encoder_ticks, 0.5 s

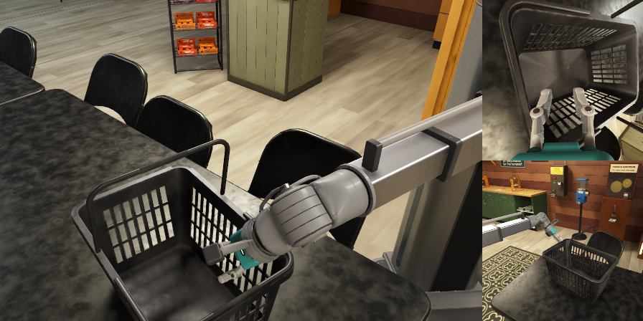R joints 59 165 165 -34 -68 3, 412 -811 1034, -26 -59 -77, -75 -38 54, 28. Torso joints 678. Camera 900 -800 1578, -83 4 -56, 5 100 0
2723,165,165,1660,1273,2083,28,678

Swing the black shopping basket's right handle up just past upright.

2748,153,153,1908,1370,2018,28,678
